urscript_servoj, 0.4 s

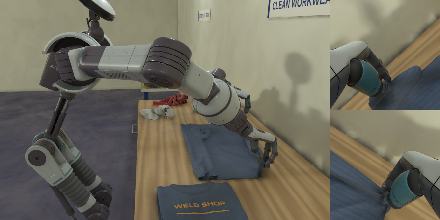R joints -55 132 48 99 29 -37 94, 832 -286 867, 19 0 -98, 98 0 19, 0, tips 18 45 154, 27 61 154, 5 62 156. L joints 80 41 -57 90 44 -55 28, 889 180 927, 17 -5 -98, -94 29 -18, 0, tips 21 -48 154, 30 -66 155, 6 -62 155. Torso joints 468. Base. Camera 340 -1344 1417, 7 96 -29, 100 -7 0
servoj([-0.9593, 2.2995, 0.8433, 1.7229, 0.5146, -0.6501, 1.6351]) # right
rq_move(255) # right
set_thumb([0.018, 0.045, 0.154]) # right
set_index([0.027, 0.061, 0.154]) # right
set_middle([0.005, 0.062, 0.156]) # right
servoj([1.4043, 0.7158, -0.9981, 1.5759, 0.7681, -0.9639, 0.4956]) # left
rq_move(255) # left
set_thumb([0.021, -0.048, 0.154]) # left
set_index([0.030, -0.066, 0.155]) # left
set_middle([0.006, -0.062, 0.155]) # left
set_torso([0.468])
set_base([0.000, 0.000, 0.0000])

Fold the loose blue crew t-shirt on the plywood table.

servoj([-0.9811, 2.2467, 0.8501, 1.8097, 0.3086, -0.7100, 1.7780]) # right
set_thumb([0.024, 0.074, 0.143]) # right
set_index([0.029, 0.045, 0.147]) # right
set_middle([0.007, 0.051, 0.150]) # right
servoj([1.3199, 0.7923, -0.9749, 1.7840, 0.5801, -1.0144, 0.7275]) # left
set_thumb([0.025, -0.077, 0.143]) # left
set_index([0.029, -0.047, 0.147]) # left
set_middle([0.007, -0.052, 0.150]) # left
